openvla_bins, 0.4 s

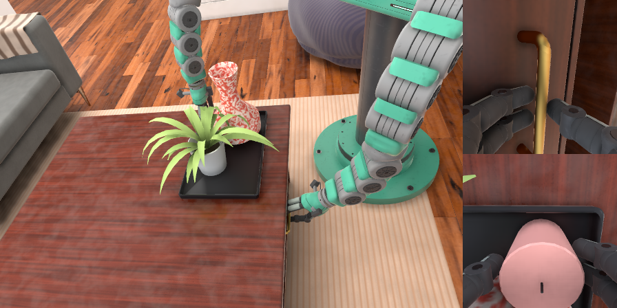R -89 -137 1304, 19 68 71, 8 -73 68, 60, tips 0 -41 146, 12 37 147, -12 37 147. L 186 204 1133, -61 47 64, 78 49 38, 10, tips 0 15 145, 12 -13 147, -12 -13 147. Camera 1035, -19 -68 -71

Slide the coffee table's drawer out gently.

128 128 128 128 128 128 82 128 132 127 128 126 127 128 126 127 127 128 129 128 128 128 0 128 128 128 128 133 128 128 133 128
